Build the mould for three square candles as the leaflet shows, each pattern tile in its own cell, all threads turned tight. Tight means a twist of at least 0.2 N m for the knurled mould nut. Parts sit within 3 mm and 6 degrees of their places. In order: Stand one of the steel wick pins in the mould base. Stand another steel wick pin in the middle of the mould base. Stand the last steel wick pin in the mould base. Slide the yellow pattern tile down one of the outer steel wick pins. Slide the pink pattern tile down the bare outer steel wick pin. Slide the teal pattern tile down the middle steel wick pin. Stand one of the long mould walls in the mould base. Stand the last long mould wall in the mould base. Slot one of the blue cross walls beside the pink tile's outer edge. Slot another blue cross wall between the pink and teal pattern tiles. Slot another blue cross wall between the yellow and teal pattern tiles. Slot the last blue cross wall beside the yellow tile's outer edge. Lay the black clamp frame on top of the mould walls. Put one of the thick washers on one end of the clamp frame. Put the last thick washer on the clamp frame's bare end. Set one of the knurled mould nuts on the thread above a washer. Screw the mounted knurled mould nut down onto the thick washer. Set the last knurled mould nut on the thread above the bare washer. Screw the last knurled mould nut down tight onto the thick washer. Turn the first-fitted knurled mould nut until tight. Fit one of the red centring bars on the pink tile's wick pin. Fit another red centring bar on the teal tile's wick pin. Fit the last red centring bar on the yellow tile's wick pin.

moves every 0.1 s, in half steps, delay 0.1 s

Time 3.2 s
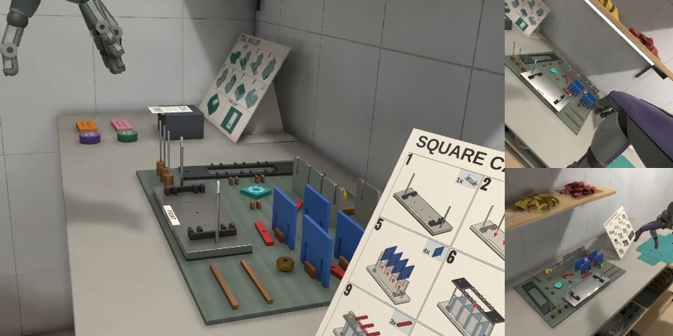C518 R447524415500600500590500544093t515490622i521603619m504605623r487605619l472601598e403484409

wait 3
Re500498500
Re500498500
Re498496499
R498502501e495496503
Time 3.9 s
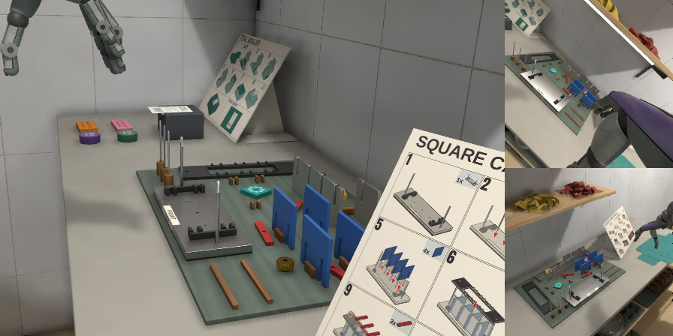C518 R447524415500600500590500544093t515490622i521603619m504605623r487605619l472601598e403484409

Re496494501
Re498494501
Re498494501
Re498494501
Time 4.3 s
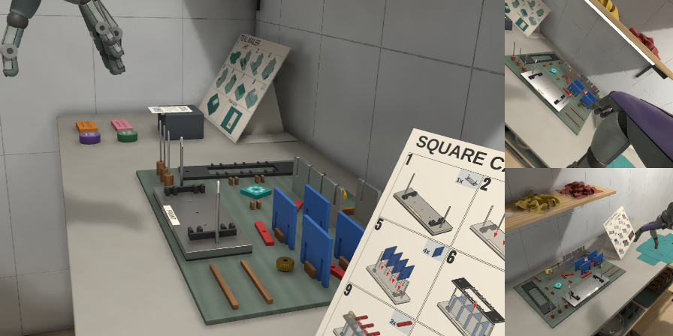C518 R447524415500600500590500544093t515490622i521603619m504605623r487605619l472601598e402483409

R500498500e498492501
Re498492499
Re498492501
Re498492501
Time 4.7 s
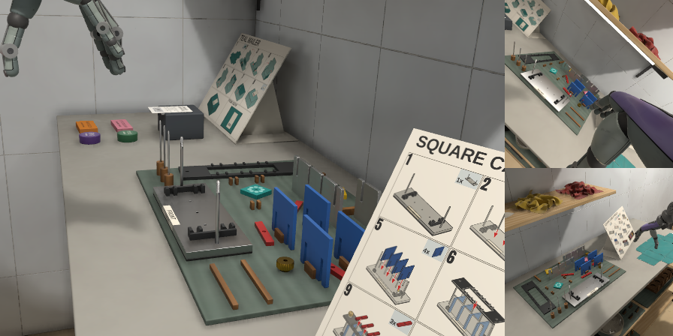C518 R447524415500600500590500544093t515490622i521603619m504605623r487605619l472601598e402481409

hold
Re498496499
R498496499
hold
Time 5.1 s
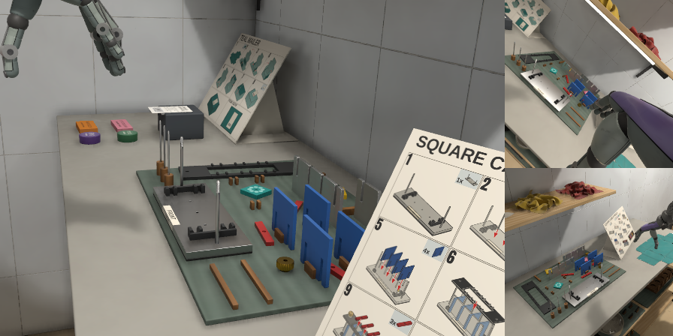C518 R447524415500600500590500544093t515490622i521603619m504605623r487605619l472601598e401480409

hold
R499498502
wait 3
Rm500498500
Ri498500500m500480500r500490503l500497501
Ri496500500m500457492r500466500l501481506
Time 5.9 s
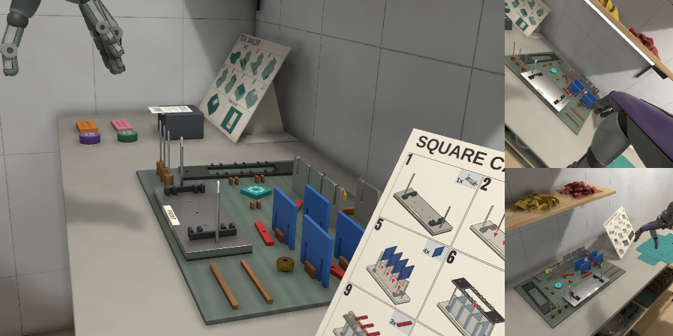C518 R447524415500600500590500544093t515490622i521603619m504600623r487604620l472601599e401480409

Ri495500499m502441473r502439482l505453501
Rm502454468r503442465l509439479
Rm502476477r505461460l509452470
Rr503485473l507476472
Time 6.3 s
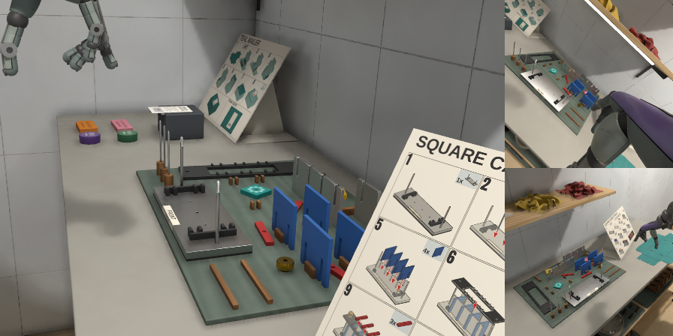C518 R447524415500600500590500544068t515490622i516603619m506542597r490540598l477545594e401480409

Rm500496493r501495488l503494486
Rt500501500i500499500r500499495l502498493
R500502508t500504500i500496501
R503506519t500505500
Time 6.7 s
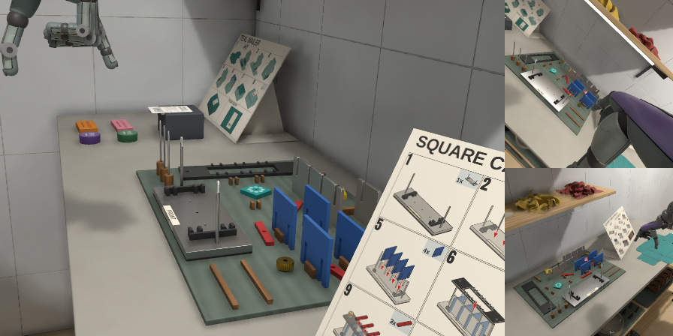C518 R447524415500600500590500544064t515491622i516603619m506537588r491532579l481532572e401480410

R505516543t500505500
R508524566t500505500
R511530585500498500500t500505500
R512534596t500505500i500503499
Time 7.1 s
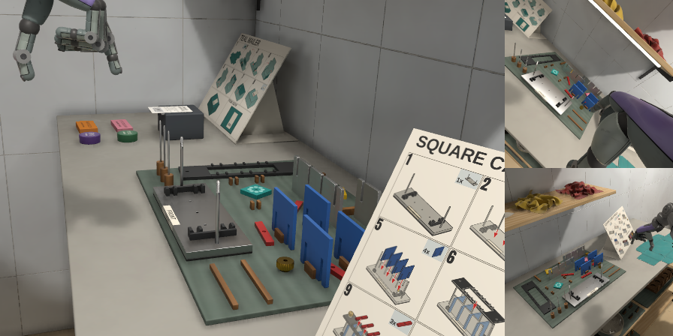C518 R448528425500600500590500544056t515497622i516600620m506536587r491532579l482532570e402484420

R513536601t500505500i500504499
R513538602t500505500
R513538602501498498500t500504500
R513536602t500503500
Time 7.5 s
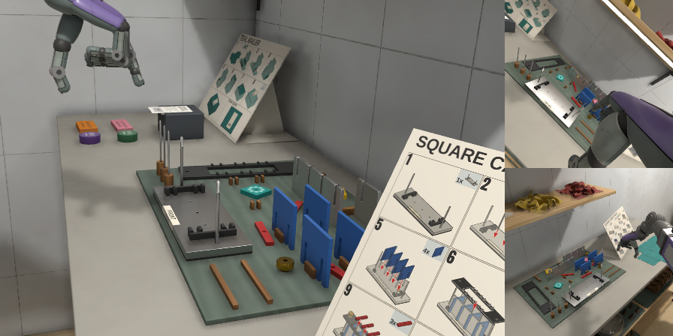C518 R451535445499600500589501545052t515503622i516603619m506536587r491532579l482532570e404490436

R513536602t500503500
R513536602
R511536600
R513536601502498501500
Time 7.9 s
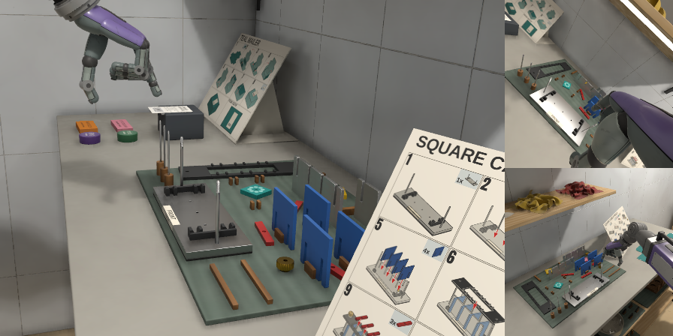C518 R454543466500600499589500546049t515506622i516604618m506536587r491532579l482532570e406497453

R513538601t500501500
R513538601501498498500
R513538601501498498500
R513536601
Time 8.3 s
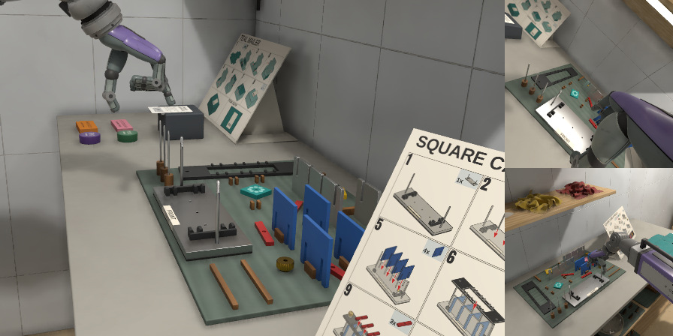C518 R457552489500600499588501547048t515507622i516604618m506536587r491532579l482532570e409503469

R513536601t500503500i500494502m501500499r500499499
R511536600t500496500i500499500r500500499
R513536601502498499500t500499500i500498501
R514536599t499500500i499497501
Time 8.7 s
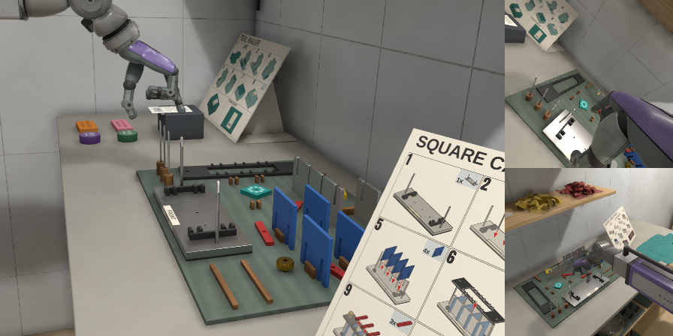C518 R459560510500600499588500547048t515506622i516601619m507537587r491532578l482532570e413509486

R512536588t500502500i500498501
R510534575i500497501
R506528549t500501500i500496501
R504520526
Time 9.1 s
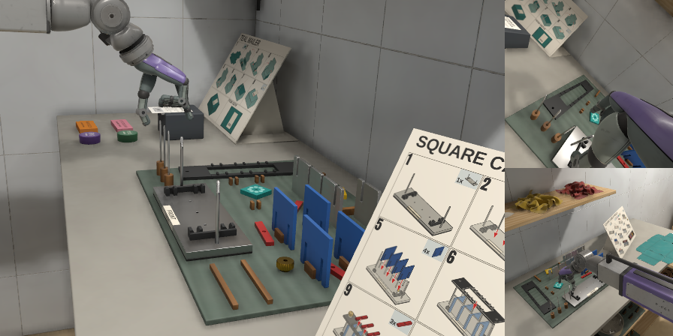C518 R462567526500600500588500548045t515507622i516597620m507537586r491532578l482532570e416515499

R500510508500498500500i500496501
Rt500501500
Ri500498501
Ri500496501
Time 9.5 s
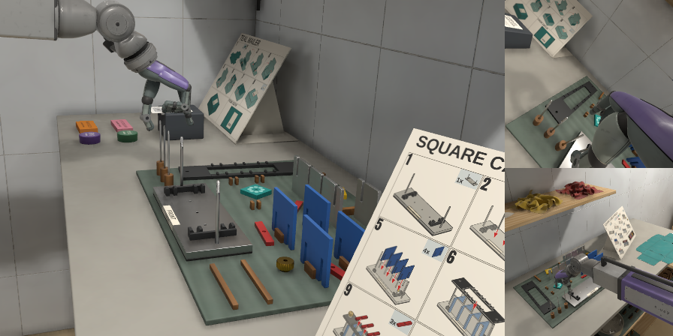C518 R462568527500600499587500548042t515508622i516593621m507537586r491532578l482532570e416516500

Rt500501500
Ri499495501
Ri499495501
Ri500495501
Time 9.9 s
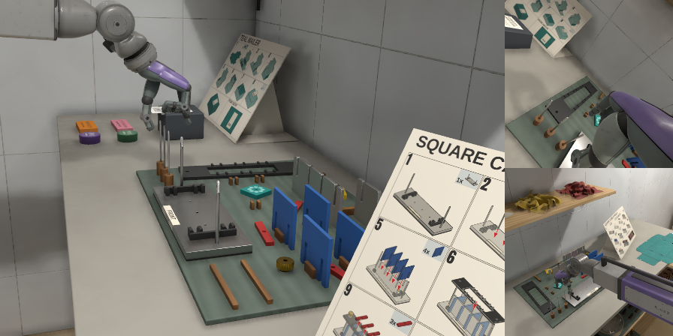C518 R462568527500600500587500548039t515509622i515589622m507537586r491532578l482532570e416516500

R499498496t500501500i500495501
Rt500501500i500494500
Rt500502500
Rt500502500i500496500
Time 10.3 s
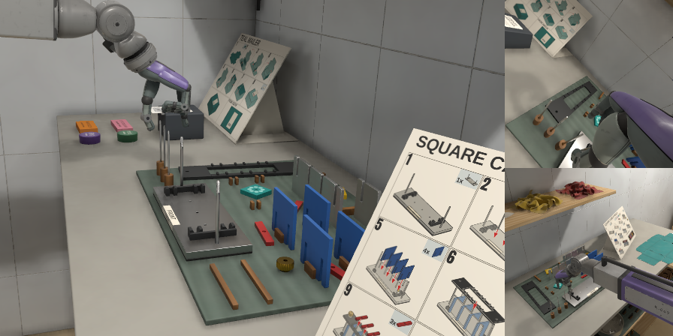C518 R462568527500600500587500548034t515510622i515581623m507537586r491532578l482532570e416516500

Rt500503500i500495500
Rt500503500i500494500
Rt500504500i500495500
Rt500504500i500496500
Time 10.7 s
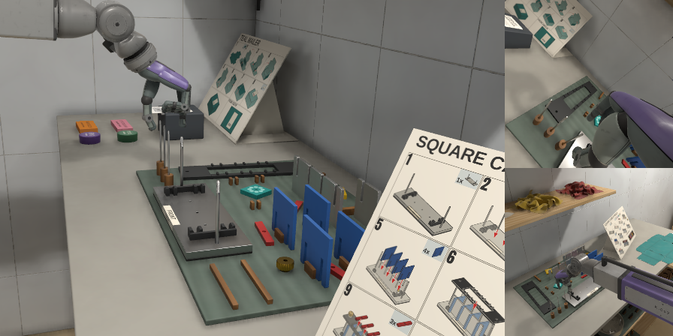C518 R462568527500600500587500548027t515514622i515576623m507537586r491532578l482532570e416516500

Ri500496500
Rt500503500i500496500
Rt500503500i500496500
Rt500504500i500496500
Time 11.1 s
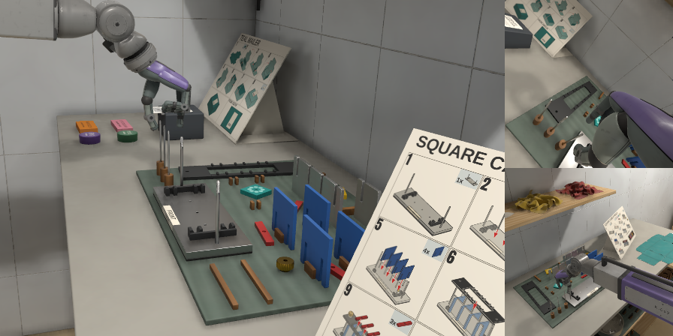C518 R462568527500600500587500548021t515518622i515570623m507537586r491532578l482532570e416516500

Rt500505500i500496500
Rt500505500i500495500
Rt500505500i501495500
Rt500505500i501495500
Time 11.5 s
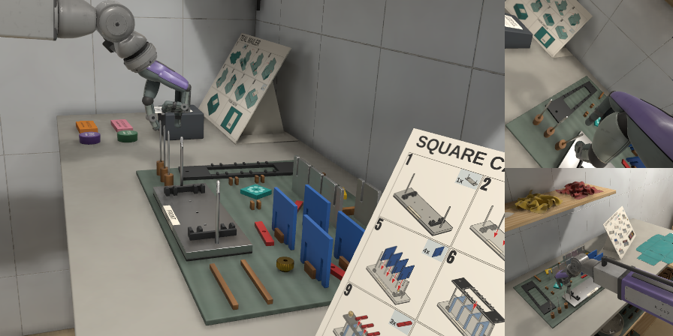C518 R462568527500600500587500548013t515523622i515565623m507537586r491532578l482532570e416516500

Rt500505500i501495499
Rt500505500i500495499
Rt500506499
Rt499506500i499503501
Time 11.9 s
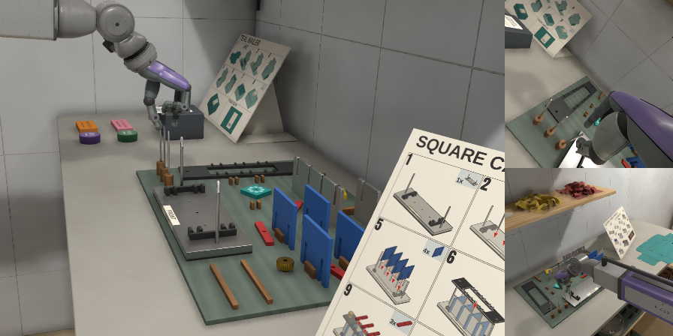C518 R462568527500600500587500548005t515528622i516559622m507537586r491532578l482532570e416516500

Rt500505500i500501500
Rt500504500i500498500
Rt500505500i500497500
Rt500505500i500503501
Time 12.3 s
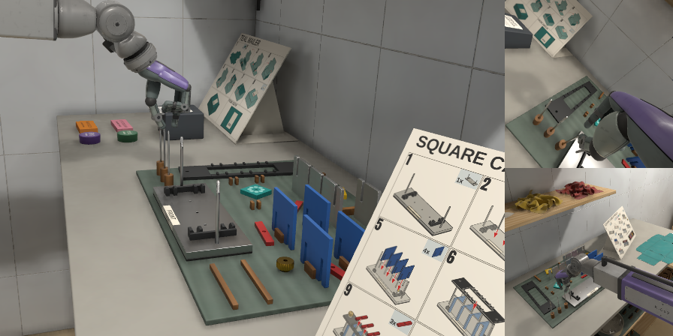C518 R462568527500600500587500548000t515534622i516559622m507537586r491532578l482532570e416516500

Ri500501500
Rt501504498i501495499
Rt502517492i503479493m500499497r500499497l501500498
Rt499500500i500502500m499500500r500499500l500501501
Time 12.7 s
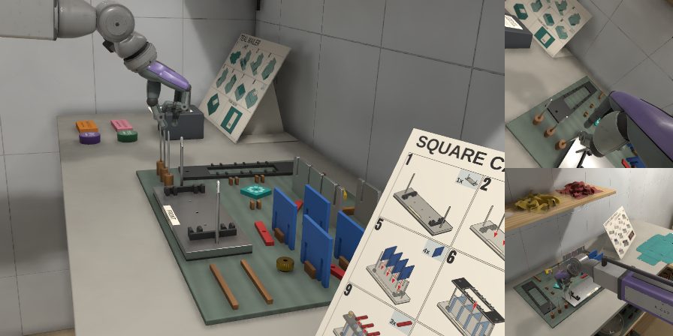C518 R462568527500600500587500548000t516540621i517557621m507537586r491532578l482532570e416516500

Ri499505501l500501501
Rt499497502i499504501r500500501
Rm500500501
Ri500499500
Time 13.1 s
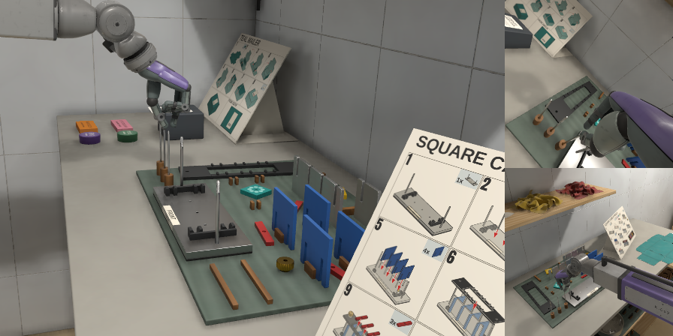C518 R462568527500600500587500548000t515538622i516558621m506537586r491531578l481532570e416516500

hold
hold
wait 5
Rt500495499m500495501
Rt499490499m500500506
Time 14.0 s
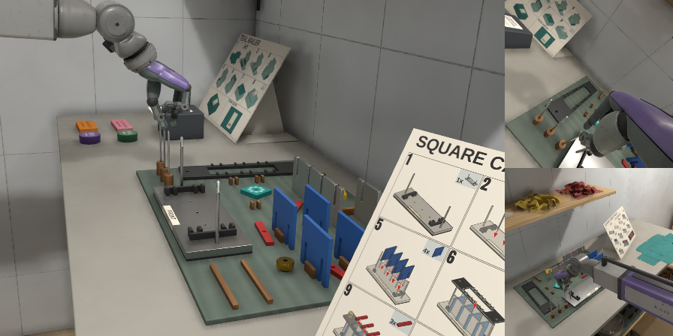C518 R462568527500600500587500548000t515536622i517557621m506534587r491531578l481532570e416516500

Rm500502507
Rt499494500m500505509
Rm500503507
Rm500502506
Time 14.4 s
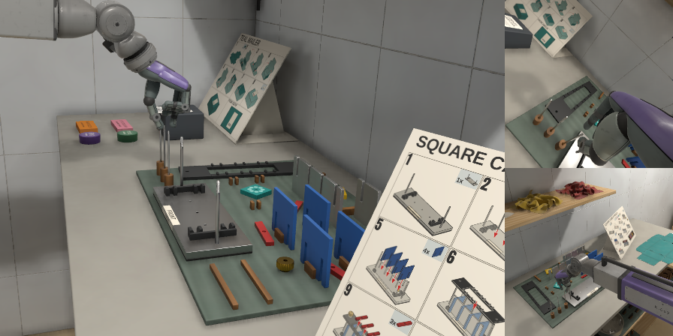C518 R462568527500600500587500548004t514528622i517557621m506538597r491531578l481532570e416516500

Rm499501506
Rm499502506
Rm499502505
Rm500502506
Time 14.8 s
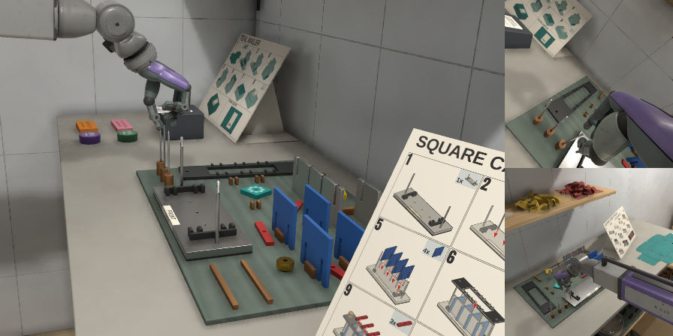C518 R462568527500600500587500548006t514528622i517557621m505540604r491531578l481532570e416516500

Rm500503505
Rm500503505
Rm500503505
Rm500503505
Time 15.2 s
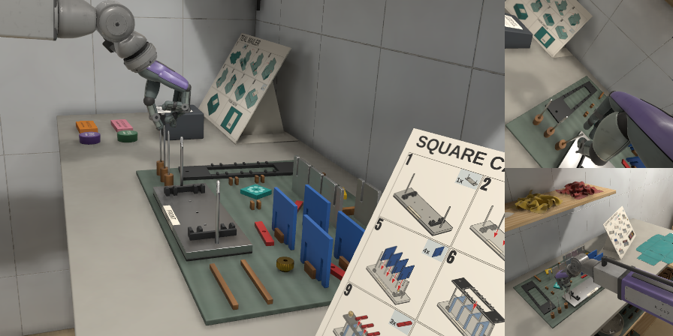C518 R462568527500600500587500548007t514528622i517557621m505543610r491531578l481532570e416516500

Rm500503505
Rm500504505
Rm499504505
Rm499504505
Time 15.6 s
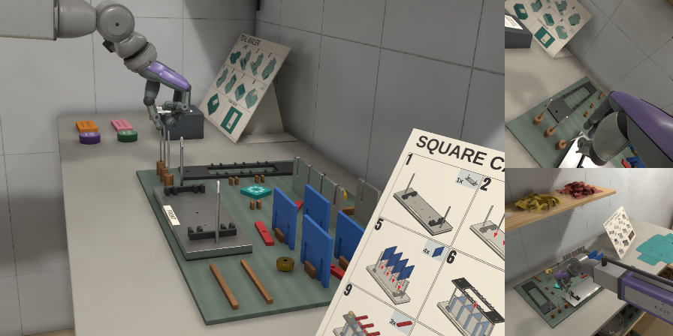C518 R462568527500600500587500548009t514528622i516557621m505547616r491531578l481532570e416516500

Rm499505504
Rm500505504
hold
Rm500502502
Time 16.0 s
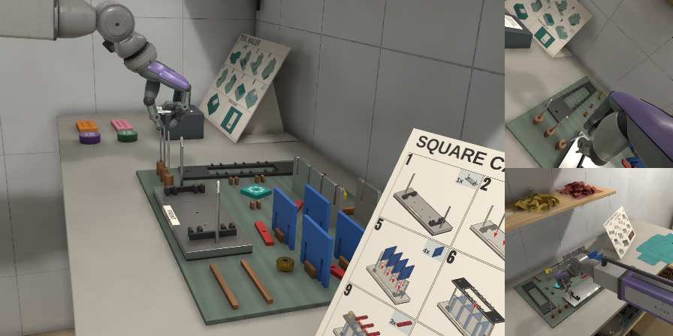C518 R462568527500600500587500548012t514528622i517557621m504553621r491531578l481532570e416516500

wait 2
R501506498
R501514498
R500522500502502501500
R500526500
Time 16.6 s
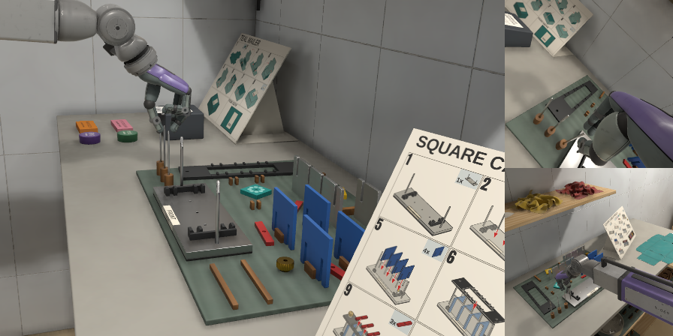C518 R462571527500600500588500548012t514528622i517557621m504553622r491531578l481532570e416519500

R501528498
R497524497
R495516497
R493510496
